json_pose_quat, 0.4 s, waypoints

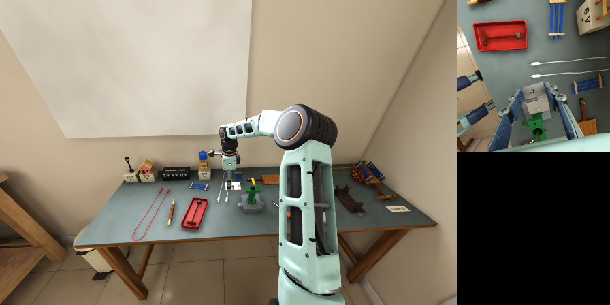R 580 13 135, 0 1 -100, 99 -13 0, 53. Base. Camera 8 119 666, 84 -16 -51, -18 -98 0
{"arm": {"position": [0.580, 0.013, 0.135], "rotation": [0.003, -0.751, -0.660, -0.003], "gripper": 0.053}, "base": [0.000, 0.000, 0.000]}

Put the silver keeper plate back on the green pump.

{"arm": {"position": [0.597, -0.049, 0.150], "rotation": [0.000, -0.748, -0.663, -0.005], "gripper": 0.044}}
